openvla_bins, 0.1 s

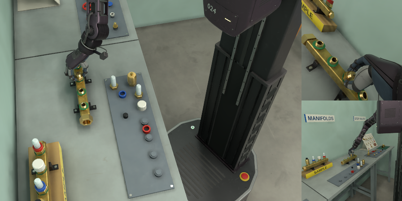R -264 -90 1362, 0 60 80, -92 32 -23, 23, tips 13 21 104, 20 56 105, 5 57 105, -8 34 49, -18 34 43. Base. Camera 1123, 0 -60 -80

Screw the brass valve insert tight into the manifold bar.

128 128 128 128 154 162 25 128 128 128 128 128 128 128 128 128 128 128 128 128 128 128 128 128 128
